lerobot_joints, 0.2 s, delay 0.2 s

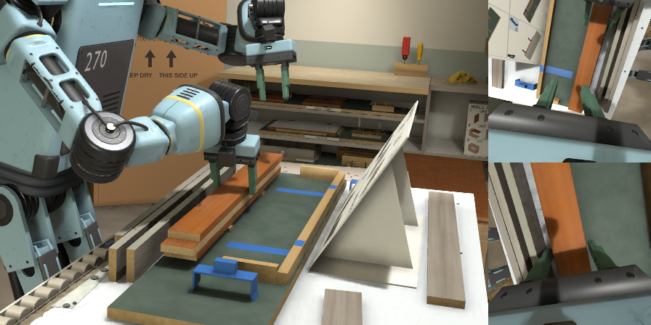R joints 59 22 -64 103 -120 86 -22, 403 -13 75, 1 33 -94, 100 0 1, 68. L joints 76 46 -54 119 -102 97 -27, 434 180 250, 18 -23 -96, -98 0 -19, 45. Torso joints 500. Base. Camera 799 -1407 494, -25 94 -25, 96 27 5
{"right_j1.pos": 59.2, "right_j2.pos": 22.1, "right_j3.pos": -63.9, "right_j4.pos": 103.4, "right_j5.pos": -120.5, "right_j6.pos": 85.6, "right_j7.pos": -21.9, "right_grip.pos": 62, "left_j1.pos": 76.4, "left_j2.pos": 45.9, "left_j3.pos": -53.6, "left_j4.pos": 118.9, "left_j5.pos": -102.1, "left_j6.pos": 97.0, "left_j7.pos": -26.6, "left_grip.pos": 41, "t1.pos": 500.0, "forward.pos": 0.0, "left.pos": 0.0, "turn_left.pos": 0.0}

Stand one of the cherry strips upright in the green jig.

{"right_j1.pos": 59.4, "right_j2.pos": 22.2, "right_j3.pos": -63.8, "right_j4.pos": 103.7, "right_j5.pos": -120.2, "right_j6.pos": 86.0, "right_j7.pos": -21.7, "right_grip.pos": 45, "left_j1.pos": 76.4, "left_j2.pos": 45.6, "left_j3.pos": -53.7, "left_j4.pos": 118.4, "left_j5.pos": -101.8, "left_j6.pos": 97.2, "left_j7.pos": -26.4, "left_grip.pos": 41, "t1.pos": 500.0, "forward.pos": -0.2, "left.pos": 0.1, "turn_left.pos": 0.0}
